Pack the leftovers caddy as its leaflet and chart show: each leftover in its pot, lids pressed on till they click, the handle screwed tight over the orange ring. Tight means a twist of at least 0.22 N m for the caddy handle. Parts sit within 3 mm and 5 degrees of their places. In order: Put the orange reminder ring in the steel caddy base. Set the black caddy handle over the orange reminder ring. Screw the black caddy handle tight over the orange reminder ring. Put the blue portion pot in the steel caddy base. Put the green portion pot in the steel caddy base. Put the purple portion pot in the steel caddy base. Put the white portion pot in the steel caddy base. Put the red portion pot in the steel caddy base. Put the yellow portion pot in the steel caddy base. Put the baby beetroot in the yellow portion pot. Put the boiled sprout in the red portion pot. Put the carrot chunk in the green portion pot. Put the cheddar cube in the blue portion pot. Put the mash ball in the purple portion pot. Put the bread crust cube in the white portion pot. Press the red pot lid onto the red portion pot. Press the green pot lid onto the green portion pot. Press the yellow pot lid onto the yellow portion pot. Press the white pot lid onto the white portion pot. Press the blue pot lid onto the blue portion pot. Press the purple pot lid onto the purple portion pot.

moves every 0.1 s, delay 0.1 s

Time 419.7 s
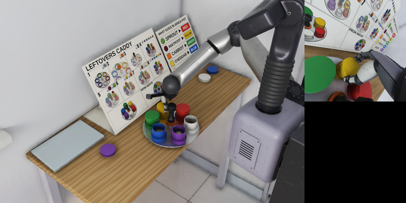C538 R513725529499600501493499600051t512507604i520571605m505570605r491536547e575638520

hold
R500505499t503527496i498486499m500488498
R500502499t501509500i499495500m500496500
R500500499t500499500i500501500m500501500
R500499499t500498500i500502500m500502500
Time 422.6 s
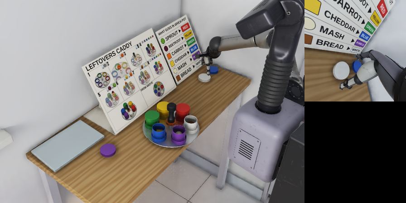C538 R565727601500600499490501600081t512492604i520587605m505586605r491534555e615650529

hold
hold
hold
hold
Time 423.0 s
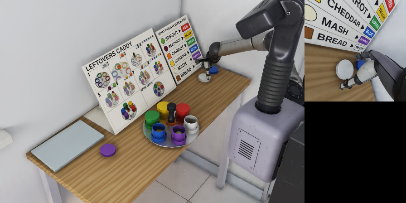C538 R565730601500600500491500600081t512492604i520587605m505586605r491534555e614651529

hold
R499507499t500507501i500496500m500495500
R498515499
R498517499i500496500m500495500
R499513499t500502500i500501500m500499500
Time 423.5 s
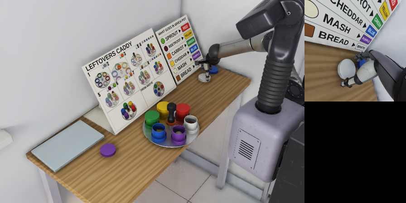C538 R565733601500600500491500600073t512497604i520582605m505582605r491534555e613652530

R499506498t500510501i500496501m500495500r500500499
Rt500501500i500497500m500498500r500500501
R500500499t501509500i500495500m500495500r501500500
Rt500496499i500500499m500501500r500500501
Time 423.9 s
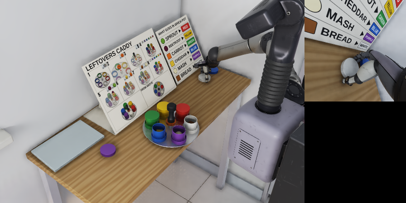C538 R564736601500600500491500600063t512503605i520578606m505578605r491534555e611653530

hold
Rt500499500i500500499m500498500
Rt500511500i500491500m500489500
R500499499i500487500m500488500
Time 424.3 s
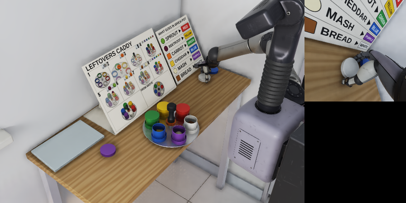C538 R564736601500600500491500600064t513502605i520578605m505577605r491534556e611653530

R500500499t500511500i500487500m500489500
Rt500508500i500497501m500498500r500500499
Rt501523497i499493500m500493498r500500497
Rt503536493i498486499m500487497
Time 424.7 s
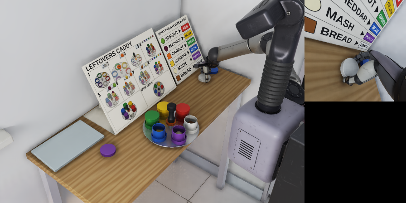C538 R564736601500600500491500600053t512507605i520572606m505572605r491534555e611654530

R500494498t503535492i498484498m500485496e506500499
R499486497t503535491i498481497m500482495r500500498
R498472491500501500500r500500498
R495460483500502500500m500482496r500500498
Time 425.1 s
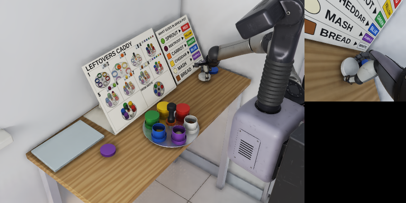C538 R564734601500600500491500600051t512508605i520572605m505571605r491534552e613653530

R492457470500504500500r500500498
R488462457500505500500
R485473447500506500500r500501498e517484491
R484483442500507500500e512488493
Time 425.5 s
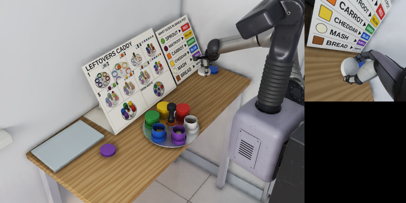C538 R561719588500600500496500600051t513508605i520572605m505571605r491534550e620645526

R483491439500507500500e505490495
R483496438500507500500r500501498e497490497
R482498437500507499500e490490499
R482499438499508499500
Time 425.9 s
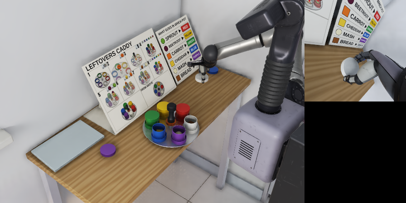C538 R555717567500600501505499600051t513508605i520572605m505571605r491536547e621641525

R482500437499508500500
R483501438499508500500
R483500438500507500500
R483500438500507500500
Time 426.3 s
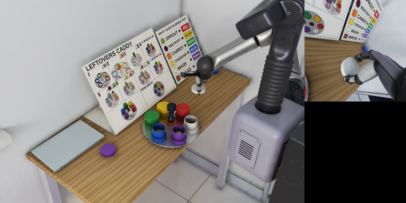C538 R549717545500600500514500599051t513508605i520572605m505571605r491536547e612636525

R483500438500507500500e460491498
R483500438499506500500e457493496
R483501438499506499500e453495494
R484502439499505499500e451496491
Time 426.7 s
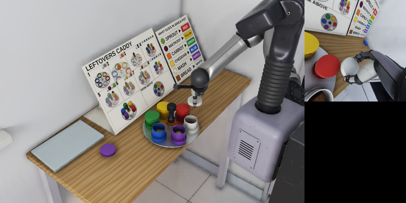C538 R544717526500600501521500598051t513508605i520572605m505571605r491536547e601634524

R486504447500504500500
R489505459
R493506475499502500500
R496506487499501500500
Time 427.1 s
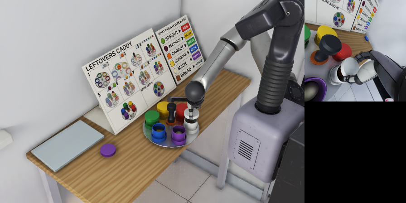C538 R539719508500600501526499597051t513508605i520572605m505571605r491536547e583633520

R498504496
hold
hold
R500500499
hold
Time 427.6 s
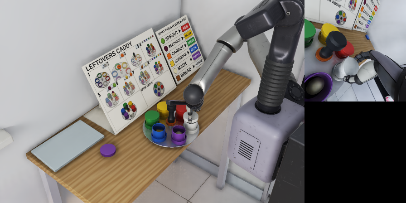C538 R539720507500600500526500596051t513508605i520572605m505571605r491536547e582633520

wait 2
R501501499
R501503499
R501505499
R500506499
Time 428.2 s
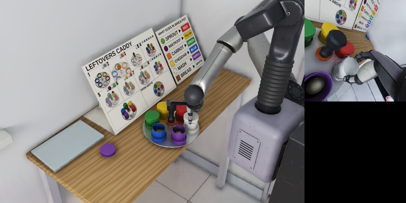C538 R539721507500600500526500596051t513508605i520572605m505571605r491536547e581634520

R500506499
R500506499
hold
hold
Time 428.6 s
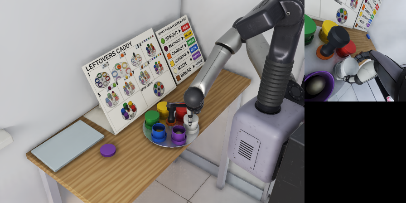C538 R539724507500600500526500596051t513508605i520572605m505571605r491536547e580635520

hold
R500502499
R500505499
R500507499
R499507499
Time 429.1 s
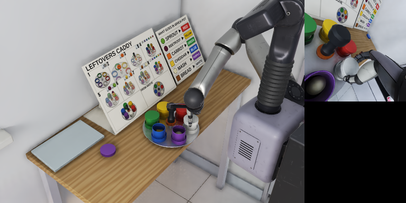C538 R539724507500600500526500596051t513508605i520572605m505571605r491536547e580635520

R500508499
R500509499
R500508499
hold
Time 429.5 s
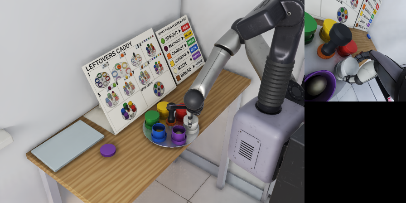C538 R539725507499600501526499596051t512508604i520572605m505571605r491536547e579636520

hold
R500505499t501518498i499490500m500491499
R500502499t500501500i500500501m500499500e501504502
R500500499t500499500i500502500m500501500
R500499499t500498500i500502500m500502500
R500498499t500497500i500503500m500503500
